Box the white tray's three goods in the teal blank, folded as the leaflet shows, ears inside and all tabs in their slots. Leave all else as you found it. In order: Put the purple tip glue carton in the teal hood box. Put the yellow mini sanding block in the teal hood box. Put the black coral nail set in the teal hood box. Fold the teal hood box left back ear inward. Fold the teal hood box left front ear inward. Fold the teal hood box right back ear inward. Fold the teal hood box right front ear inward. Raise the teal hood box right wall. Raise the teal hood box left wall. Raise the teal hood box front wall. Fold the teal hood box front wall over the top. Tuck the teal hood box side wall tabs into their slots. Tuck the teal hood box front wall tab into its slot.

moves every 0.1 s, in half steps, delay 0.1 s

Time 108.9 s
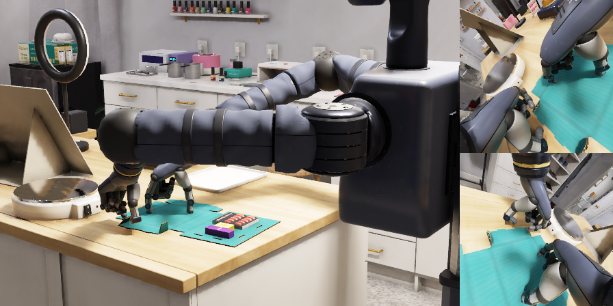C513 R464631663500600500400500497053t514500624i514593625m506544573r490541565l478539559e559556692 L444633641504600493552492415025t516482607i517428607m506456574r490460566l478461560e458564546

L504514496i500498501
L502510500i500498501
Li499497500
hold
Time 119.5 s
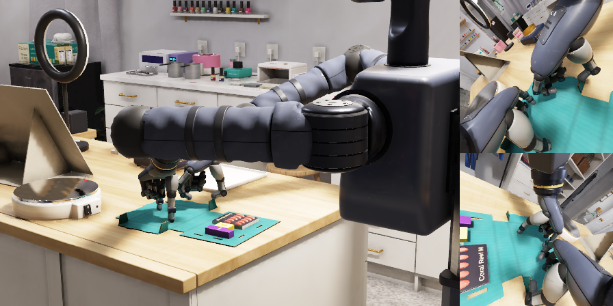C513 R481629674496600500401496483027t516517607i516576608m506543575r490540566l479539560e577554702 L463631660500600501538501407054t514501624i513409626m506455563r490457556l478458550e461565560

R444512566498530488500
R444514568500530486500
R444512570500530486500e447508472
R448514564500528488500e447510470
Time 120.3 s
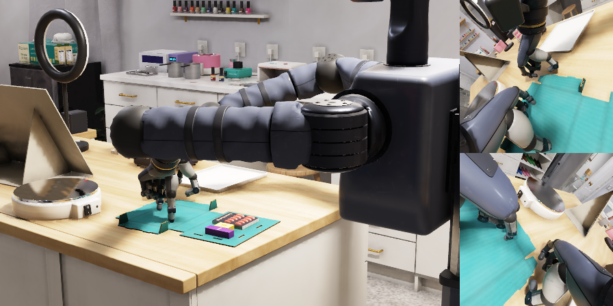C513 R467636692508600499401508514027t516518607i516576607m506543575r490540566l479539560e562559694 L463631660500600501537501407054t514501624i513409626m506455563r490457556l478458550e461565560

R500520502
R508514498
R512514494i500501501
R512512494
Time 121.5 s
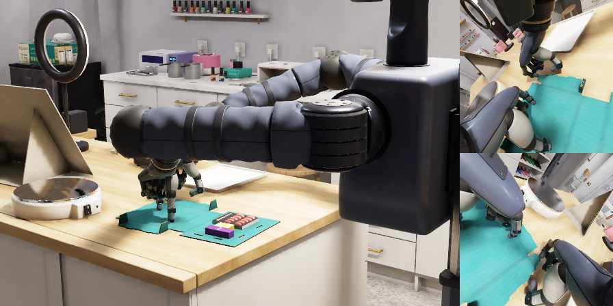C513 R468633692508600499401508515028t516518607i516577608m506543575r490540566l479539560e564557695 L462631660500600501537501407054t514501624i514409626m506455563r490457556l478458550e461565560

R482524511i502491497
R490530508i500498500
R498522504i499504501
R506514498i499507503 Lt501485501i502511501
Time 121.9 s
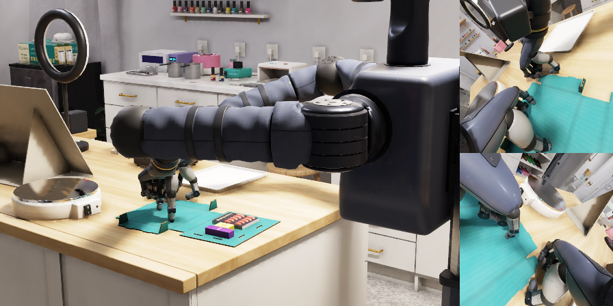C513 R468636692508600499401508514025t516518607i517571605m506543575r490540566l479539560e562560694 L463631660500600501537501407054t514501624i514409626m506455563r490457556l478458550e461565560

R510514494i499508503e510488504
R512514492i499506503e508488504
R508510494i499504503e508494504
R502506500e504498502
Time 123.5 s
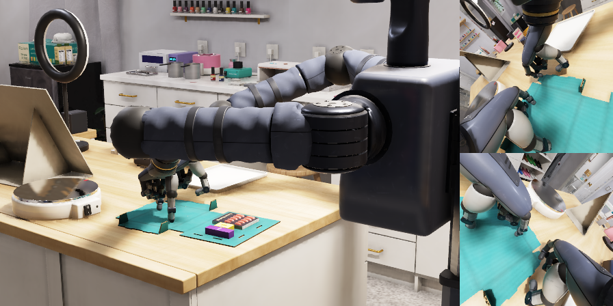C513 R474633688509600499401509514027t516518607i516576608m506543575r490540566l479539560e567554697 L463631660500600501537501407054t514501624i513409626m506455563r490457556l478458550e461565560

R506514496
R504514498
hold
hold
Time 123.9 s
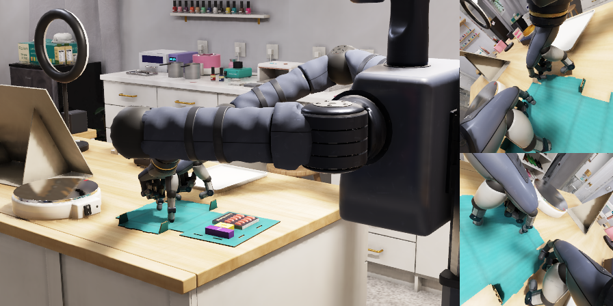C513 R476634687508600499401508514027t516518607i516576608m506543575r490540566l479539560e568554697 L463631660500600501537501407054t514501624i513409626m506455563r490457556l478458550e461565560

hold
R488494510
R480484515
R480478513
R480482511
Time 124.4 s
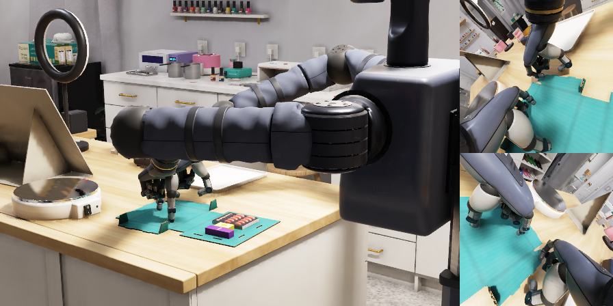C513 R474630688509600499401509514027t516518607i516576608m506543575r490540566l479539560e567553697 L463631660500600501537501407054t514501624i513409626m506455563r490457556l478458550e461565560

R465496525
R451510535e465520481
R463522525 Lt502484501
R486528510
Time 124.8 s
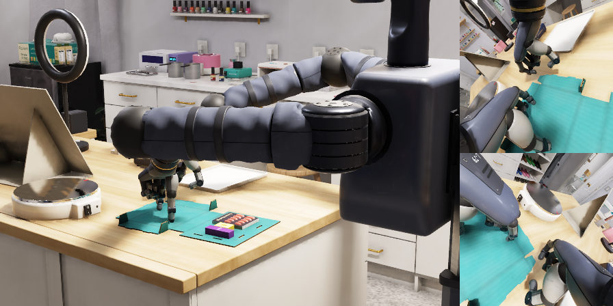C513 R467630692509600499401509514027t516518607i516576608m506543575r490540566l479539560e562556694 L462631660500600501537501407054t514501624i514409626m506455563r490457556l478458550e461565560

R496530504
R498532506 Li502512500
R496532504
R496526504
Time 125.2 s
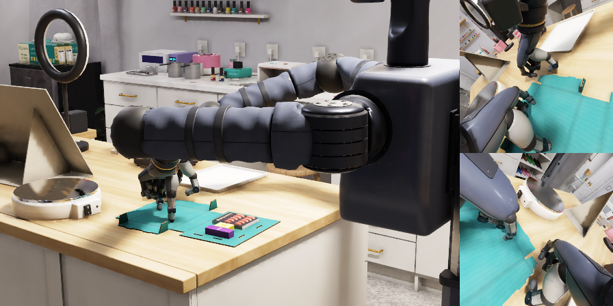C513 R467635692509600499401509514027t516518607i516576608m506543575r490540566l479539560e561559694 L462631660500600501537501407054t514501624i514409625m506455563r490457556l478458550e461565560

R500518500 Lt501487501i502509501
R506514498 Lt501490501i502506501
R512514494 Lt501492501i501504501r500501501l501501501
R516512492 Lt501494501i501503501m500501502r500501502l501501502
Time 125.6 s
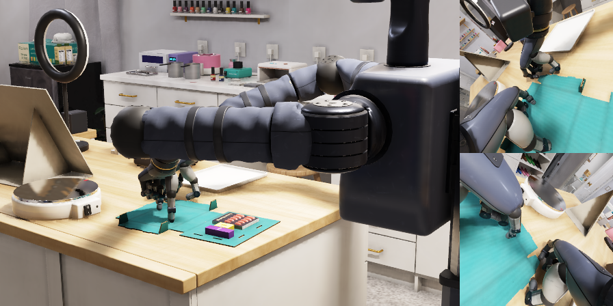C513 R468636692508600499401508514027t516518607i516577607m506543575r490540566l479539560e563559695 L463631660500600501537501407054t514501624i514409625m506455563r490457556l478458551e461565560

R510508494 Lt501495500i501502500m500501503r500501503l501501503
R504504496 Li502501500m500501504r500501504l501501503
R500500498i501493500e500486498 Lm500500504l500501503
R500496498i501491500e500490500 Lt501495501m500500503r500501502l500501502
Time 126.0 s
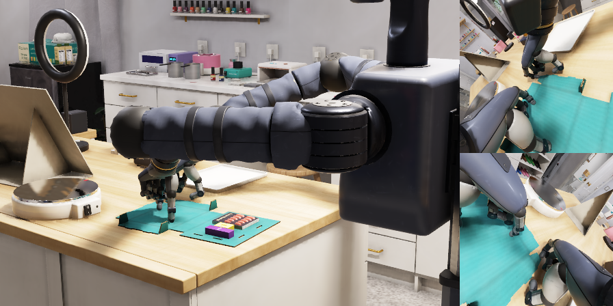C513 R470635691508600499401508515030t516518607i515582609m506543575r490540566l479539560e564557695 L462631660500600501537501407054t514502624i514409625m506456568r490458560l479460555e461565560

R502496498i502490499e502494502 Li501500501m500500502r500501502
R502496496i502489498 Lt501496501i501500501m500500502l501500502
R502498498i502488498 Lr500500502
R502500498i502488497 Li501499500m500500502
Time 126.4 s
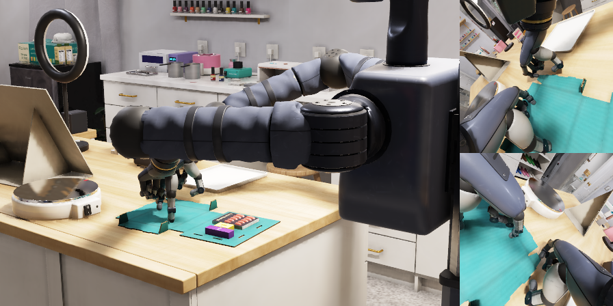C513 R470633691508600499401508515029t516518607i515581609m506543575r490540566l479539560e565555695 L462631660500600501537501407054t514502624i514410625m506456570r490459562l479460556e461565560

R506504496i502489497 Lr500500501
R508508496 Lt501497501i501499500r500500501l500501501
R512512494i501493498 Lm500500501
R512512494
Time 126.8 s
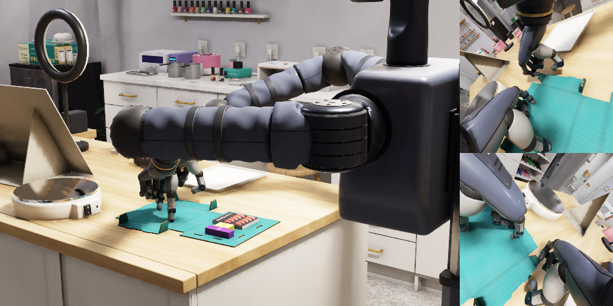C513 R472632689508600499401508514025t516518607i517571606m506543575r490540566l479539560e566554696 L462631660500600501537501407054t514501624i514409625m506456572r490459564l479461558e461565560

R510512494i500499500 Lr500500501
R508512494i500501501
R506514496i500502501 Lm500500501
R504514498i500503501 Lt501497500i501499500
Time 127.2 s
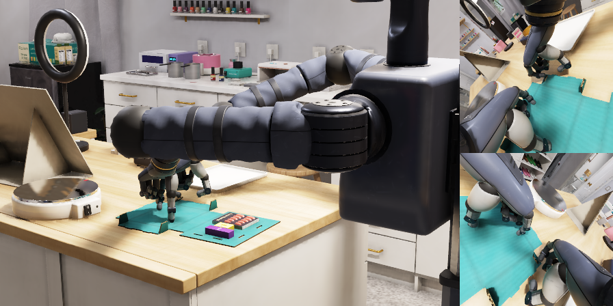C513 R475633687508600499401508514025t516518607i517572607m506543575r490540566l479539560e568554697 L462631660500600501537501407054t514502624i514409625m506456572r490459565l479461558e461565560

hold
R498508502i499503501
Ll500500501
Ri499503501
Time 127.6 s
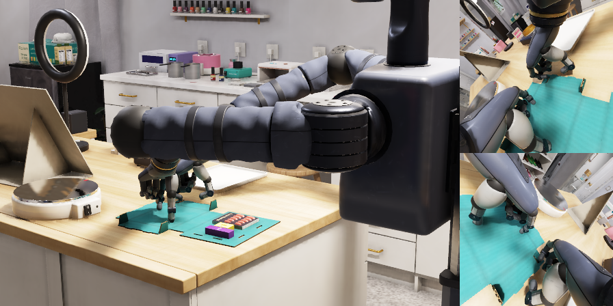C513 R476634686508600499401508514026t516518607i516574607m506543575r490540566l479539560e568554697 L463631660500600501537501407054t514502624i514409625m506456573r490459565l479461558e461565560

hold
R494504506
R488494510i500502501 L498542494t501498501i501498501
R480484515 L498538494t501500501i501497501m500500501r500501501
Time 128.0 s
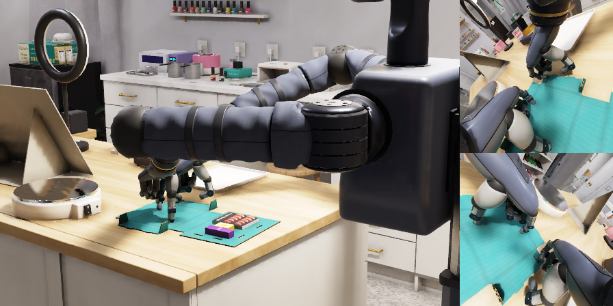C513 R475633687509600499401509514027t516518607i516576608m506543575r490540566l479539560e568554697 L463631660500600501537501407054t514501624i514408625m506456573r490459565l479461559e461565560

R480478513i500501500 L498528494t501501500i501496500l500500501
R486480508498498500500e498484496 L498516494t501502500
R502488498500486506500i500499500e518494509 L498500496i502495500
R520494489500472512500i500499500e539506521 L502486494
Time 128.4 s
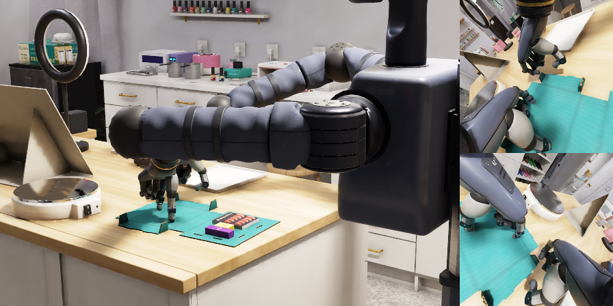C513 R474629688506600499400506507027t516518607i516577608m506543575r490540566l479539560e569552698 L462631659501600499537499407057t515502624i515404625m506456574r490460566l478461560e461564559

R531496483500466514500 L521484475498506500500i501497500
R533500481500466514500 L542490449498510500500i500501500
R525516481500470512500 L550498436498510500500e490488448
R514532484500478510500 L546500439500510500500e491488456
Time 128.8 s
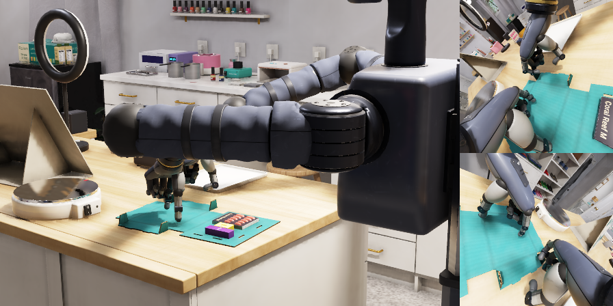C513 R479630684496600500402496483027t516518607i516576608m506543575r490540566l479539560e578556702 L471629649500600499531499405058t515503624i516404626m506456574r490460566l478461560e459562551

R506526492498488506500 L527502465500508498500
L508502488
hold
hold
